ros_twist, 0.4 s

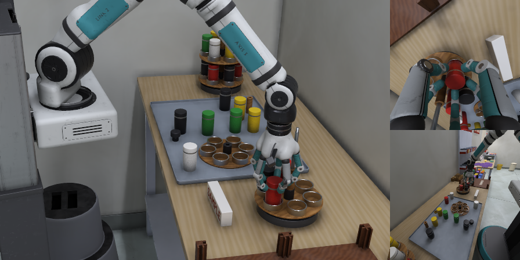R 521 -305 118, 5 2 -100, 5 100 2, 50, tips 0 -33 147, 32 -10 147, 20 27 147, -19 27 147, -31 -10 146. Base. Camera -131 -1327 873, 34 82 -46, 93 -37 3

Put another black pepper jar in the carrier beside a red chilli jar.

twist: {linear: {x: -0.054, y: 0.025, z: 0.087}, angular: {x: 0.00, y: 0.00, z: -0.01}}
gripper: {position: 0.052}
thumb: {thumb_x: 0.000, thumb_y: -0.002, thumb_z: -0.001}
index: {index_x: 0.000, index_y: 0.000, index_z: 0.000}
middle: {middle_x: -0.001, middle_y: 0.003, middle_z: -0.001}
ring: {ring_x: -0.002, ring_y: 0.003, ring_z: -0.001}
little: {little_x: 0.000, little_y: 0.000, little_z: 0.000}
cmd_vel: {linear: {x: 0.000, y: 0.000}, angular: {z: 0.000}}
